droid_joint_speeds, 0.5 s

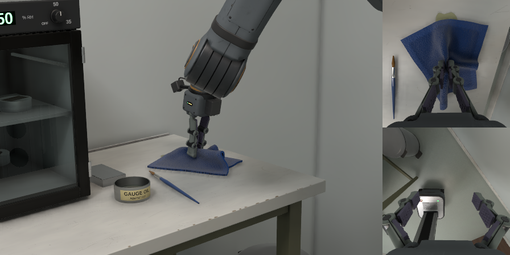R joints 49 0 44 0 -93 0, 641 -216 889, 0 0 -100, 0 -100 0, 106. L joints 7 29 82 21 -82 47, 484 432 798, 13 15 -98, 76 -65 0, 7. Torso joints 780. Camera -960 295 1213, 96 10 -24, 10 -100 -2

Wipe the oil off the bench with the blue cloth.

[-0.01, 0.00, 0.01, 0.00, 0.00, 0.00, 0.00, 0.34, -0.01, -0.61, -0.01, 0.25, -0.26, 0.94, 0.000]
